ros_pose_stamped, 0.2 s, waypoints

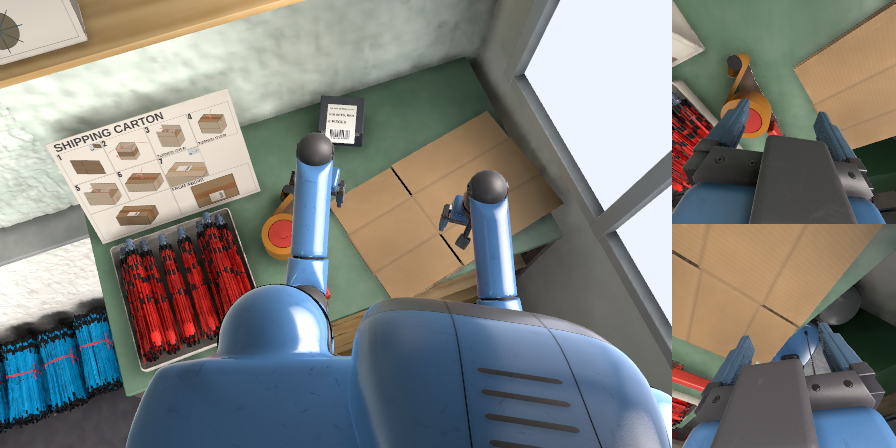R 534 -43 132, 0 0 -100, 3 -100 0, 94. L 519 308 135, 0 0 -100, 8 -100 0, 94. Base. Camera -25 109 1416, 35 10 -93, 28 -96 0
right_pose: {position: {x: 0.5340, y: -0.0428, z: 0.1317}, orientation: {x: 1.000, y: 0.013, z: 0.000, w: 0.000}}
right_gripper: {position: 0.0940}
left_pose: {position: {x: 0.5191, y: 0.3085, z: 0.1355}, orientation: {x: 0.999, y: 0.039, z: 0.000, w: 0.000}}
left_gripper: {position: 0.0940}
base: {forward: 0.0000, left: 0.0000, turn_left: 0.000}

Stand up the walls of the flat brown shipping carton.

right_pose: {position: {x: 0.5435, y: -0.0464, z: 0.1243}, orientation: {x: 0.998, y: 0.056, z: 0.004, w: -0.001}}
left_pose: {position: {x: 0.5165, y: 0.2890, z: 0.1251}, orientation: {x: 0.987, y: 0.160, z: 0.004, w: -0.001}}
left_gripper: {position: 0.0800}
base: {forward: 0.0001, left: 0.0000, turn_left: 0.000}
